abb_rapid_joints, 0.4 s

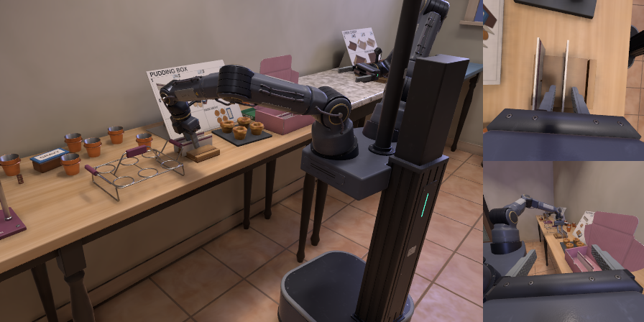R joints 56 19 14 117 49 90 29, 338 -230 247, 19 98 -7, 98 -18 11, 110. L joints 74 54 61 74 -46 75 -97, 443 491 47, 5 -34 -94, -99 -15 0, 30. Torso joints 556. Base. Camera -699 1095 598, 73 -53 -44, -58 -82 3
T_ROB_R: MoveAbsJ [56.0,18.6,14.0,116.9,48.9,90.3,28.9], vmax, fine, tool0;
T_ROB_R: g_MoveTo 110.0;
T_ROB_L: MoveAbsJ [74.1,53.7,61.3,73.9,-45.6,75.1,-96.8], vmax, fine, tool0;
T_ROB_L: g_MoveTo 30.4;
Set_torso [555.9];
Set_base [0.0,0.0,0.0];

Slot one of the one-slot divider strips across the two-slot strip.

T_ROB_L: MoveAbsJ [74.2,53.6,61.3,74.0,-45.6,75.0,-96.8], vmax, fine, tool0;
T_ROB_L: g_MoveTo 0.4;
